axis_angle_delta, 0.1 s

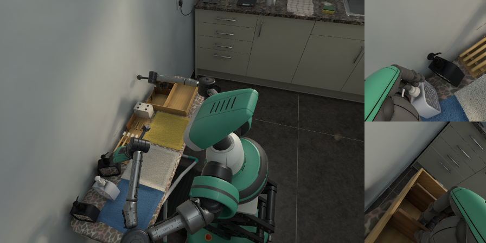R 601 -557 823, -4 -7 -100, 6 -100 6, 2, tips 16 38 125, 22 54 126, 4 54 126, -12 53 121, -27 49 109. L 486 120 992, 0 0 -100, -100 0 0, 96, tips 15 12 123, 21 -106 124, 4 -106 125, -13 -107 122, -28 -104 102. Base. Camera 48 550 1903, 23 -61 -76, -95 -30 -5

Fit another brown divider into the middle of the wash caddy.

right position: 0.0 0.1 0.4; rotation: -0.06 -0.98 -0.18 0.1; gripper: 0.0; thumb: 0.3 1.3 -0.4; index: -0.2 -1.2 -0.5; middle: 0.0 -0.2 -0.1; ring: 0.0 -0.1 -0.1; little: 0.0 0.0 0.0
left position: 0.0 0.1 0.0
